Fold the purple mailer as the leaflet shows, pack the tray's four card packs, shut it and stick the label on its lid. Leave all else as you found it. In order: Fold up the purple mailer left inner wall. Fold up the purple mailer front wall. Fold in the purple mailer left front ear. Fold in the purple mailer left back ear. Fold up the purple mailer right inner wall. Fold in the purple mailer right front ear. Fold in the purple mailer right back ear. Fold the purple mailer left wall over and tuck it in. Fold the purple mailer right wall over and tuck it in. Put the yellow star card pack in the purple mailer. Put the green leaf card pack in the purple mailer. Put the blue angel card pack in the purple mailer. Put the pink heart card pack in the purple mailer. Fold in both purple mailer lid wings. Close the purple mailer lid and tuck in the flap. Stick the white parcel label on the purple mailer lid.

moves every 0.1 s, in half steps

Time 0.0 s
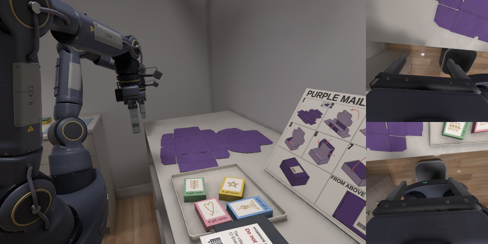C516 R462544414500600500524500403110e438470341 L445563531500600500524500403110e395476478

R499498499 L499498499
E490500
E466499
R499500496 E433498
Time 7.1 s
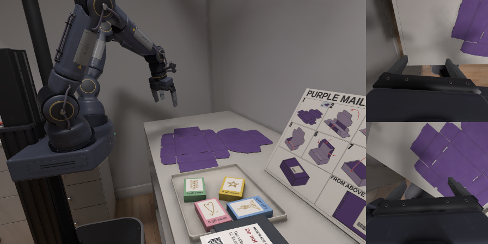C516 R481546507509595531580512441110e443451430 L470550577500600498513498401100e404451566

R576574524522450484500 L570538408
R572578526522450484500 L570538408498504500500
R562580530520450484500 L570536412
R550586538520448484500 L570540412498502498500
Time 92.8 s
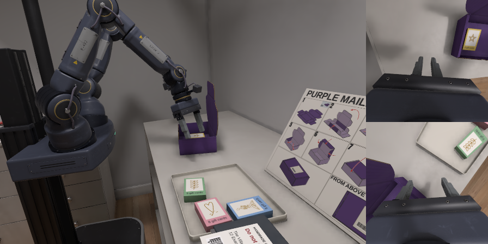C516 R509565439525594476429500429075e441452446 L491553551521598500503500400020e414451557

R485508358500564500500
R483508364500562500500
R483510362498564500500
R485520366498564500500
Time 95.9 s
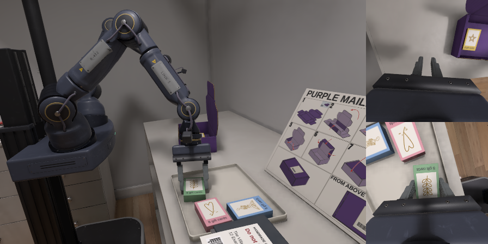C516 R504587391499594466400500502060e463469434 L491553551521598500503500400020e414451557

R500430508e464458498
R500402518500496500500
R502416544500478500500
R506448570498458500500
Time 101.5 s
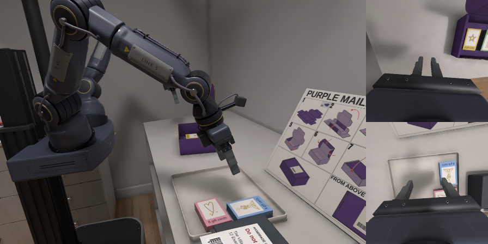C516 R529567384533594507519500402075e445466386 L491553551521598500503500400020e414451557

R540528390500494498500
R530532414500496498500
R518528450498496498500
R508514478
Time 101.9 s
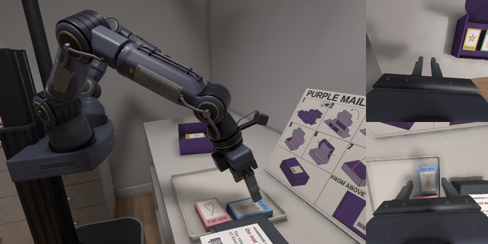C516 R536574365533594509524500403075e450479378 L491553550521598501503500400020e414451557

hold
hold
hold
hold
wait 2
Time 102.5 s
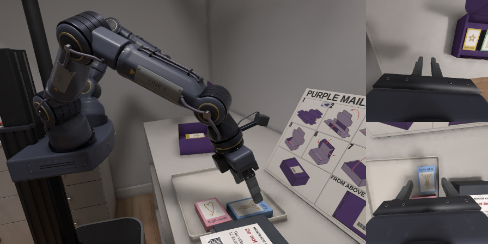C516 R536574364534594508524500403075e450480377 L491553551521598501503500400020e414451557

R498496504
hold
hold
R498498500
hold
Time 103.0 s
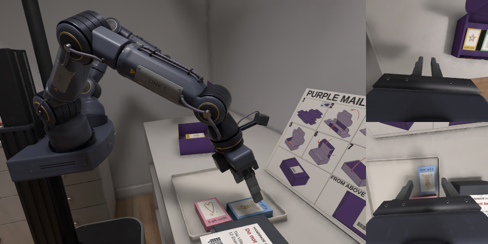C516 R536574365534594508524500403075e450480378 L491553551521598501503500400020e414451557

R500514502
R502542504
R502558502
R500550502
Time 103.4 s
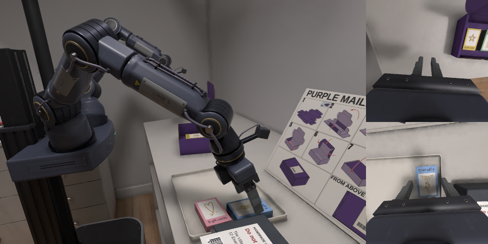C516 R537583365533594508524500403075e453484377 L491553551521598501503500400020e414451557

R498534502500500500500
R496516502
R498506500500500500477
hold
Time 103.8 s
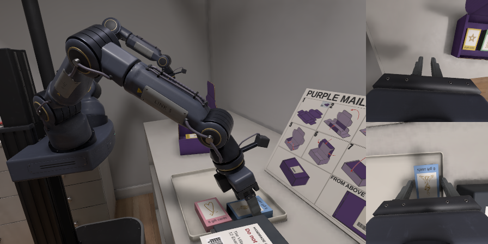C516 R536587365533594508524500403075e454487376 L491553551521598500503500400020e414451557

hold
hold
hold
hold
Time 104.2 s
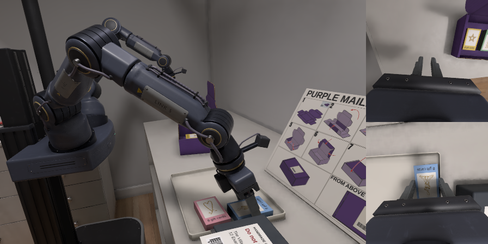C516 R537587365534594508524500403060e454487376 L491553551521598501503500400020e414451557

R498494504
R498480504
R496448506
R494408512
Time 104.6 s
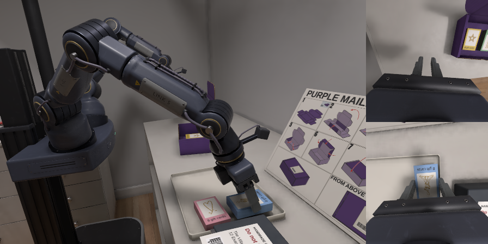C516 R536580365533594508524500403060e453484377 L491553550521598501503500400020e414451557

R484402536
R468428574500502500500
R458460604500504500500
R454478616500504500500
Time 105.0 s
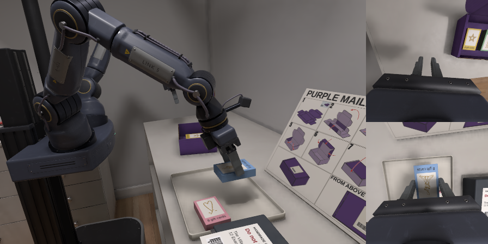C516 R530566382534594507522500402060e446468385 L491553551521598501503500400020e414451557

R454488614500506500500
R452490618500506502500
R452488614500506502500e486462552
R454488612500506500500
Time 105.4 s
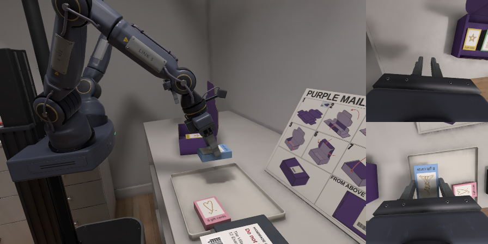C516 R520564407534594505517500401060e442458396 L491553551521598501503500400020e414451557

R456490616502508500500
R458490618502508500500
R466492618500506500500
R477492624500506500500
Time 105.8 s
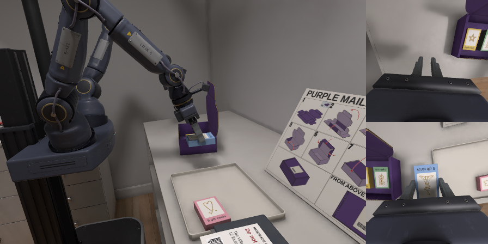C516 R513563430534594504512500401060e440452411 L491553551521598501503500400020e414451557

R486496622500506502500
R493498624500508500500
R496500620500508500500
R497502624502506500500
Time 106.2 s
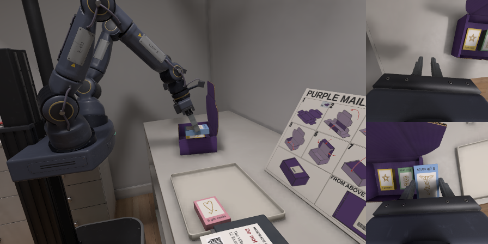C516 R511563457534594502507500400060e443451430 L491553551521598500503500400020e414451557

R496504622502506500500
R497506624500504498500
R498508620500502498500
R499508624
